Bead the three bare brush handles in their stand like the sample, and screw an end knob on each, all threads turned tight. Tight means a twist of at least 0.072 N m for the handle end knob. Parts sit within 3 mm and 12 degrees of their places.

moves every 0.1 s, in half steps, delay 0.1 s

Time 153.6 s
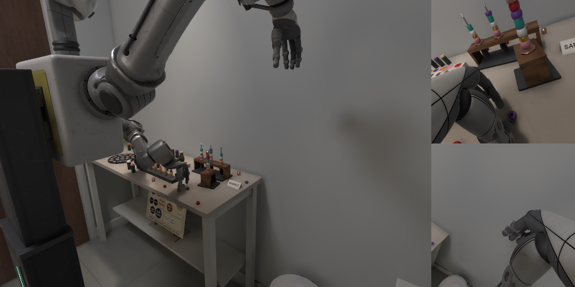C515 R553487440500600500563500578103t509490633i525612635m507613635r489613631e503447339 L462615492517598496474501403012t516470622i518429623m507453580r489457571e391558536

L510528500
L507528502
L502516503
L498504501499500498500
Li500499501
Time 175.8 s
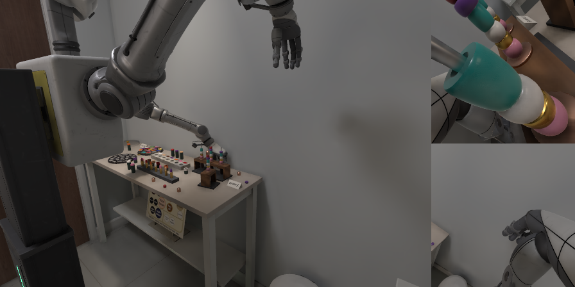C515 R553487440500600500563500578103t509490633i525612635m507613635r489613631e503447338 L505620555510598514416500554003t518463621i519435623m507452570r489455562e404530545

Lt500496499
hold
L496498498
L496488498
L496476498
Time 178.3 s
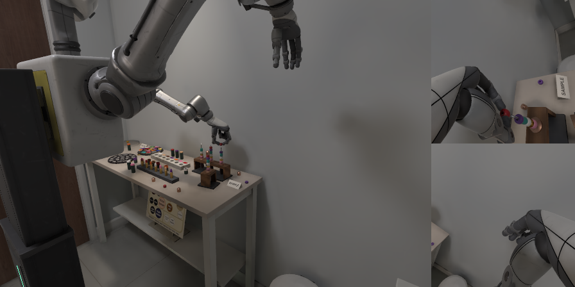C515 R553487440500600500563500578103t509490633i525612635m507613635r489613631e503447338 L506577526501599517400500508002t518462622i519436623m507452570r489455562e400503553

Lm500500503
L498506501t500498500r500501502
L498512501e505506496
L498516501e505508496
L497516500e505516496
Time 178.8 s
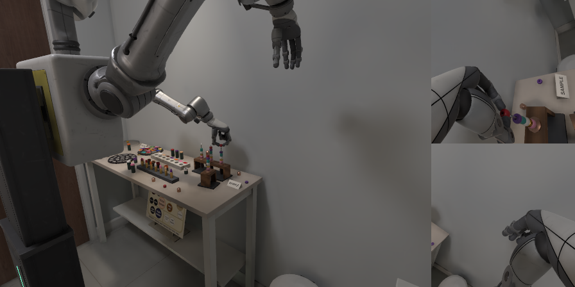C515 R553487440500600500563500578103t509490633i525612635m507613635r489613631e503447338 L506578526501599517400500508003t517463622i519435623m507452573r489456565e400504553

L496524498e505520496
L497526500
L497518500t500499500i500501500
L497504500502498499500t500501500i500499500
hold
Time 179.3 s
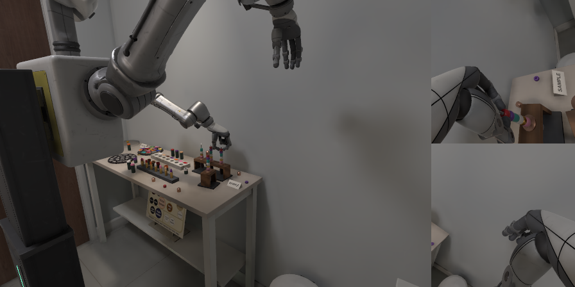C515 R553487440500600500563500578103t509490633i525612635m507613635r489613631e503447338 L506584526501599517400500508003t517463622i519435623m507452573r489456565e401508552

Lt500501500i500499500
Lt500501500i500499500
Lt499503500i499497500
Lt499507500i499493500m500500502r500500502
Lt499507500i499494500m500501504r500501504
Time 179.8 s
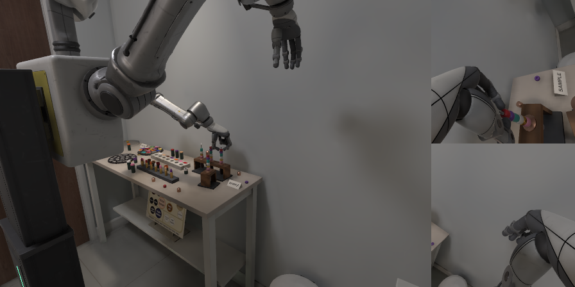C515 R553487440500600500563500578103t509490633i525612635m507613635r489613631e503447338 L506584526502598518400500508007t517466622i518432623m507452573r489456565e401509552

Lm500501505r500501505
L497492500m500500504
L497466500m500500503r500500502
L497436500r500500501
L496422498
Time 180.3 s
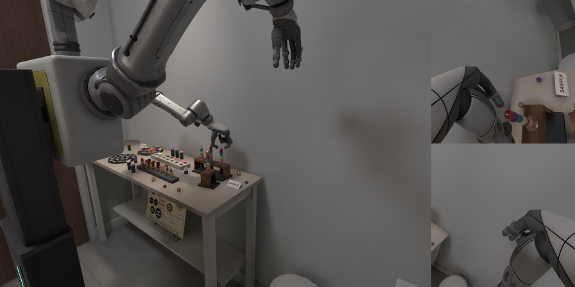C515 R553487440500600500563500578103t509490633i525612635m507613635r489613631e503447338 L506580526502598518400500507016t516472622i518427623m507453579r489457571e401507552

L496428498
L497456500e501462502
hold
L497498500
hold
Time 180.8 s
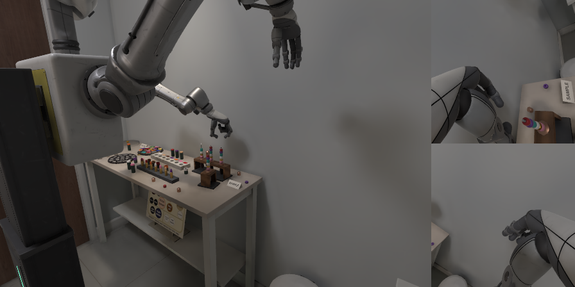C515 R553487440500600500563500578103t509490633i525612635m507613635r489613631e503446338 L506568526502598518400500508016t516472622i518427623m507453580r489457571e400496553

B500500499
B499497492
B496493478
B493489463
L501496492500500500500 B490485449
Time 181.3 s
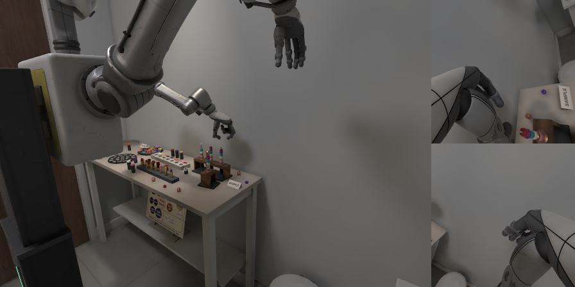C515 R555487432500600499566501575103t509490633i525612635m507613635r489613631e501446334 L511568520502599517401500512016t516472622i518427623m507453580r489457571e405496551

B487482438
B486480431
B485479428
B486479429
B486480433
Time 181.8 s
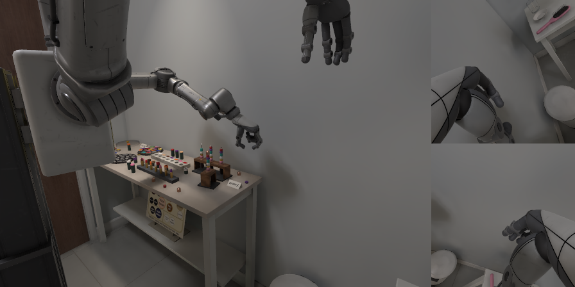C515 R557487377500600500582500557103t509490633i525612635m507613635r489613631e482446298 L536568474506599516406500535016t516472622i518427623m507453580r489457571e438496532

B488483440
B490486451
B494490465
B497494481
L498500507
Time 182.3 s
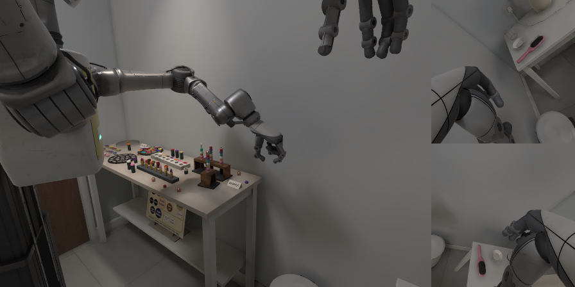C515 R550487338500600501591500542103t509490633i525612635m507613635r489613631e460446272 L546568437509598515414500551016t516472622i518427623m507453580r489457571e463496510

hold
hold
hold
hold
hold
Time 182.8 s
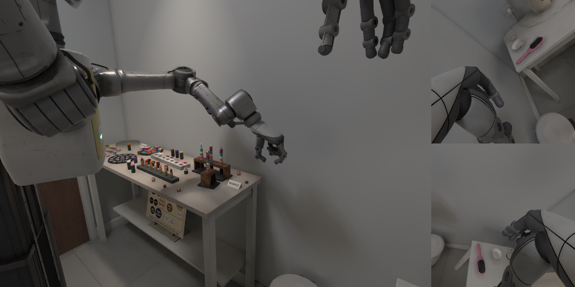C515 R550487338500600500591500541103t509490633i525612635m507613635r489613631e459446271 L547568437509599514414500552016t516472622i518427623m507453580r489457571e464496509

hold
hold
hold
hold
L494500512498490501500t500498500i500501500
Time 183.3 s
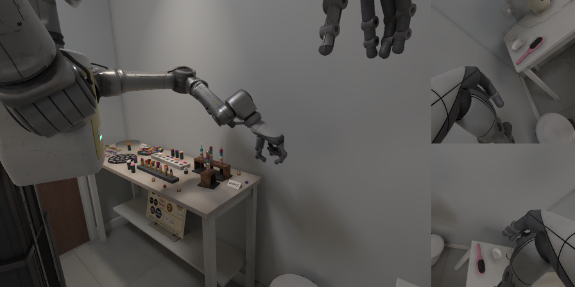C515 R550487338500600500591500541103t509490633i525612635m507613635r489613631e459446271 L547568437509599514414500552016t516472622i518427623m507453580r489457571e464496509

L493504523497478502500i500502500
L491510534496468501500t500496499i500503499m500500497r500499498
L490514540496464501500t500499500i500500501m500500501r500500501
L490518543494464502500i500500501r500500501
L490520540494464502500
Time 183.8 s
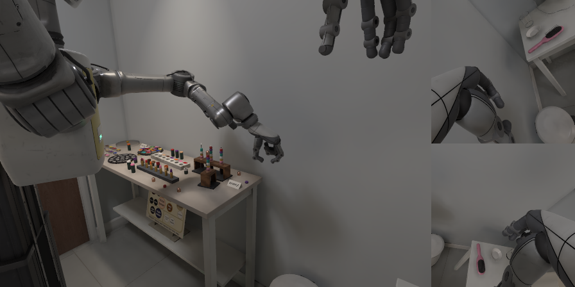C515 R550487338500600500591500541103t509490633i525612635m507613635r489613631e459446271 L545571444504599513404500530012t516469622i518428624m507453579r489456571e462500512

L489520538496462501500i500501500
L489520538494462499500e492520509
L490520540494462499500e492524506
L490520540494464499500e490524507
L489520538494464499500
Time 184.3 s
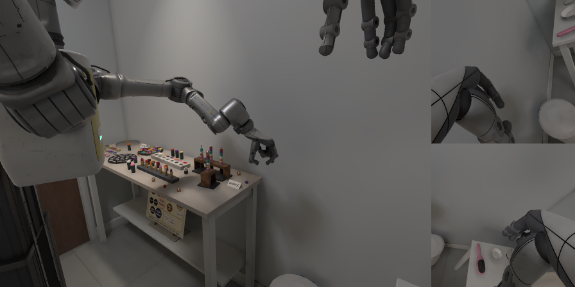C515 R550486338500600500591500541103t509490633i525612635m507613635r489613631e459447271 L543576455500600507400500495012t516470622i518429624m507453581r489456571e459507515

L488524540496462501500
L489520538496462498500
L491522537496464498500
L491522537496464498500
L489522538496462498500
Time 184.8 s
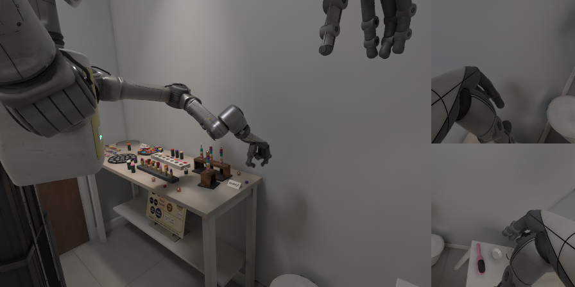C515 R550487338500600500591500541103t509490633i525612635m507613635r489613631e459446271 L541583465499600502408500462012t516470622i518429624m507453581r489456571e456514517

L489522538495462496500e496524498
L491522537495464496500e494520499
L491522537496464495500e494522499
L489522538496462495500
L488522537496462495500
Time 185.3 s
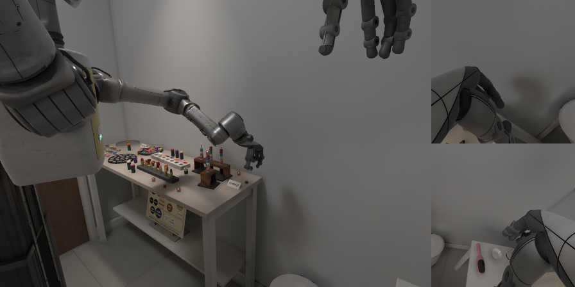C515 R550487338500600500591500541103t509490633i525612635m507613635r489613631e459446271 L539589474503600497426500433012t516470622i518429624m507453581r489456571e453520518

L490522536498464497500
L490524536498464497500
L491524537496464495500
L491524537498462494500e497522492
L488524537498462494500e500520490
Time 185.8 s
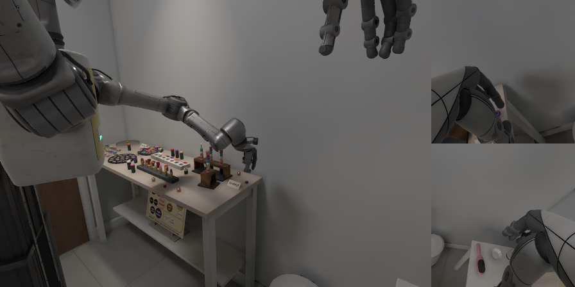C515 R550487338500600500591500541103t509490633i525612635m507613635r489613631e459447271 L537596484508600496453500412012t516470622i518429624m507453581r489456571e451528517

L490524536498462494500
L491524534498464494500
L491524534501464494500
L490524536501464494500
L490528536501464494500
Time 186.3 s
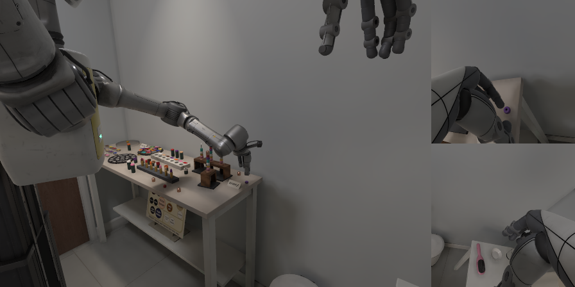C515 R550487338500600500591500541103t509490633i525612635m507613635r489613631e459446271 L535603493514599498486500401012t516470622i518429624m507453581r489456571e450534515

L489530538501466494500e502520486
L489538541500478497500
L492540542
L493528528
hold
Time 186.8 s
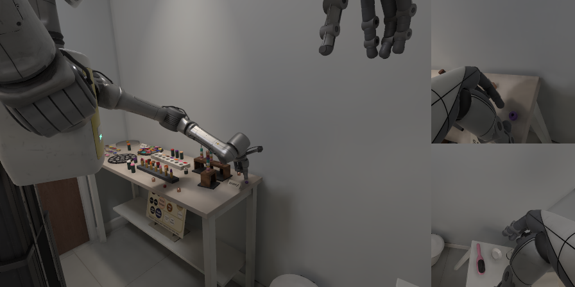C515 R550487338500600500591500541103t509490633i525612635m507613635r489613631e459446271 L534612504517599501506500400012t516470622i518429624m507453581r489456571e449540513

hold
hold
L502512503
L509528506
L509538506
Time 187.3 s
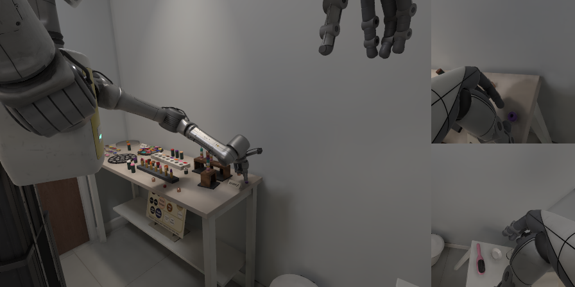C515 R550487338500600500591500541103t509490633i525612635m507613635r489613631e459446271 L534615505517599501506500400012t516470622i518429624m507453581r489456571e448541513

L506534505500500497500
L502520503
L498506501
hold
Lt500498500i500502500
